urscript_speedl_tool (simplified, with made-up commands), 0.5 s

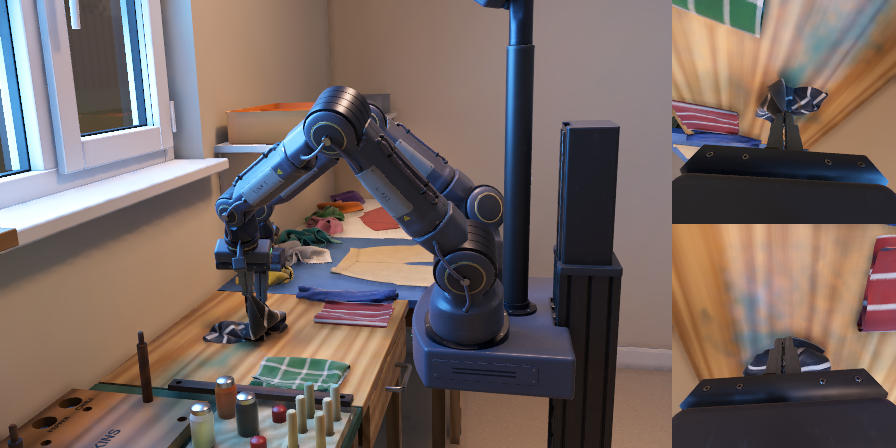R -200 528 1517, -4 100 1, 98 4 -19, 2. L -206 451 1348, -3 91 41, -100 -5 3, 2. Base. Camera 1353, -1 23 97, 100 4 0

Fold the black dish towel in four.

right: speedl(in_tool([0.010, -0.008, -0.117, 0.15, 0.00, 0.04]), a=5)
right: rq_move(243)
left: speedl(in_tool([-0.009, 0.039, -0.060, -0.01, -0.07, 0.18]), a=5)
left: rq_move(243)
set_base([0.000, 0.000, 0.000])
